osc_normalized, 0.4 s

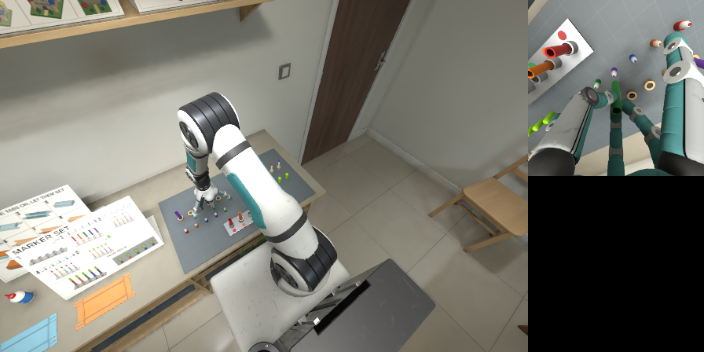R 550 102 141, 0 0 -100, 100 1 0, 10, tips 0 -12 146, 94 -31 143, 8 11 146, -8 11 146, -91 -29 144. Base. Camera 5 147 1000, 50 -33 -80, -55 -84 0

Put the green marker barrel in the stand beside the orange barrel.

[-0.339, -0.488, -0.004, 0.000, 0.000, 0.000, 1.00, 0.000, 0.000, 0.000, -0.023, 0.007, 0.008, -0.006, -0.004, -0.006, 0.000, 0.000, 0.000, 0.000, 0.000, 0.000, 0.000, 0.000, 0.000]
